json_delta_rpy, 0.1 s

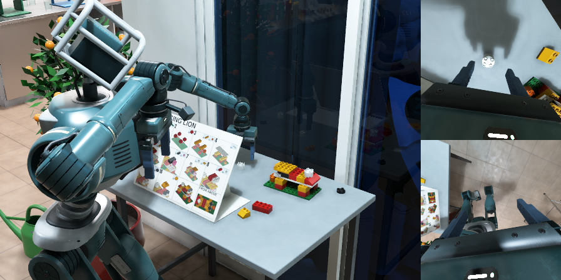R 279 -198 436, 0 0 -100, 1 -100 0, 110. L 328 635 59, 1 0 -100, 100 -8 1, 69. Base. Camera 669 -1256 988, -22 89 -41, 97 23 -3

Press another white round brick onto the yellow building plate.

{"left": {"position": {"x": -0.5, "y": 0.5, "z": -0.3}}}
